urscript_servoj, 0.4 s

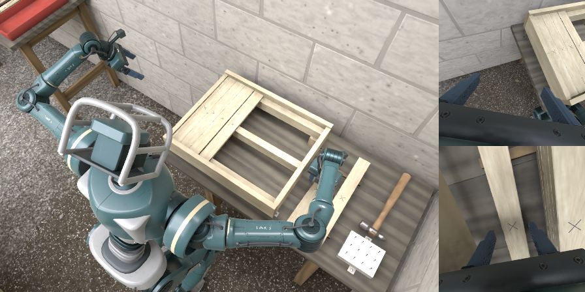R joints 92 59 -104 76 -86 78 17, 517 -421 65, 1 0 -100, -2 -100 0, 59. L joints 83 92 -56 113 -76 79 -6, 420 390 303, 51 -28 -81, -49 -87 -1, 110. Torso joints 258. Base. Camera -117 -489 1287, 38 34 -86, 60 -79 -5
servoj([1.5993, 1.0307, -1.8097, 1.3239, -1.5040, 1.3530, 0.3042]) # right
rq_move(117) # right
servoj([1.4556, 1.6011, -0.9826, 1.9712, -1.3183, 1.3850, -0.0966]) # left
rq_move(0) # left
set_torso([0.258])
set_base([0.000, 0.000, 0.0000])

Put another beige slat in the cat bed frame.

servoj([1.5329, 1.0364, -1.8213, 1.3348, -1.5230, 1.2787, 0.3137]) # right
